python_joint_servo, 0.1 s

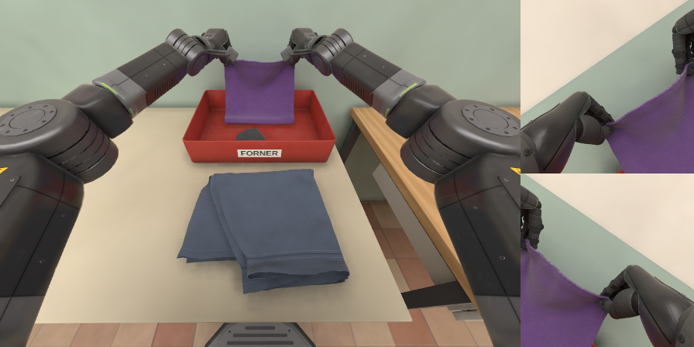R joints 112 14 -89 39 58 -20 37, 883 -100 209, 67 20 -72, 70 15 70, 0, tips 16 37 125, 21 52 126, 2 47 125, -13 47 122, -27 49 109. L joints 112 14 -90 39 59 -20 36, 884 103 208, 67 -19 -72, -70 15 -69, 0, tips 15 -41 124, 21 -51 126, 4 -49 125, -13 -47 121, -28 -49 109. Torso joints 131. Base. Head 0 34. Camera 209 0 397, 66 0 -76, 0 -100 0
right.servo_j([1.957, 0.239, -1.549, 0.686, 1.006, -0.347, 0.647])
right.gripper.move(0.000)
right.move_thumb(0.016, 0.037, 0.125)
right.move_index(0.021, 0.052, 0.126)
right.move_middle(0.002, 0.047, 0.125)
right.move_ring(-0.013, 0.047, 0.122)
right.move_little(-0.027, 0.049, 0.109)
left.servo_j([1.961, 0.243, -1.566, 0.685, 1.028, -0.343, 0.636])
left.gripper.move(0.000)
left.move_thumb(0.015, -0.041, 0.124)
left.move_index(0.021, -0.051, 0.126)
left.move_middle(0.004, -0.049, 0.125)
left.move_ring(-0.013, -0.047, 0.121)
left.move_little(-0.028, -0.049, 0.109)
torso.move(0.131)
base.move(0.000, 0.000, 0.000)
head.move(-0.001, 0.601)

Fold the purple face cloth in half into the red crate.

right.servo_j([1.961, 0.233, -1.548, 0.673, 1.027, -0.347, 0.625])
right.move_thumb(0.019, 0.073, 0.107)
right.move_index(0.019, 0.029, 0.116)
right.move_middle(0.005, 0.038, 0.120)
right.move_ring(-0.013, 0.048, 0.122)
left.servo_j([1.965, 0.240, -1.564, 0.676, 1.044, -0.343, 0.617])
left.move_thumb(0.020, -0.074, 0.106)
left.move_index(0.019, -0.030, 0.116)
left.move_middle(0.005, -0.040, 0.120)
left.move_ring(-0.013, -0.048, 0.121)
head.move(-0.002, 0.601)
